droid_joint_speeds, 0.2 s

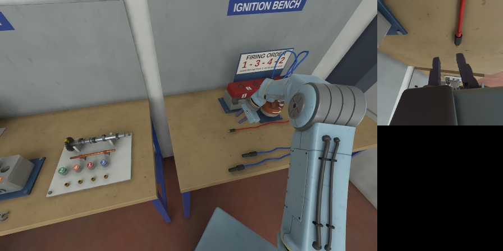R joints -24 45 -1 80 15 66 25, 585 318 85, -14 41 -90, -64 -73 -24, 29. Torso joints 487. Base. Camera 4 228 631, 54 37 -76, 56 -83 0

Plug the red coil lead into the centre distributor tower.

[0.04, 0.38, 0.05, -0.49, -0.42, 1.15, 0.08, 0.59, 0.000, 0.000, 0.000, 0.00]
